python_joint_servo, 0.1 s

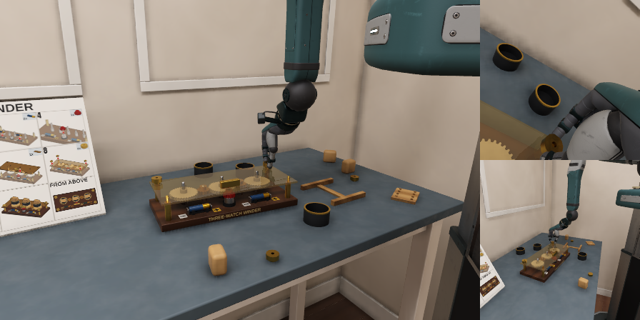R joints 56 68 112 -40 9, 349 -393 84, 10 1 -99, 45 -89 4, 10, tips 14 29 124, 15 63 125, 7 45 63. Torso joints 907. Base. Camera 197 525 385, 23 -92 -31, -97 -25 1
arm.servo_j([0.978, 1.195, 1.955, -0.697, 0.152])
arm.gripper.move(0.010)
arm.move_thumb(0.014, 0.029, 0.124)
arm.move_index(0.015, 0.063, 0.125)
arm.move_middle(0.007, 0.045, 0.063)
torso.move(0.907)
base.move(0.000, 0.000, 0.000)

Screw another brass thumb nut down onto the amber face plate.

arm.servo_j([0.987, 1.204, 1.965, -0.728, 0.288])
arm.gripper.move(0.000)
arm.move_thumb(0.016, 0.045, 0.119)
arm.move_index(0.017, 0.047, 0.120)
arm.move_middle(0.007, 0.045, 0.062)
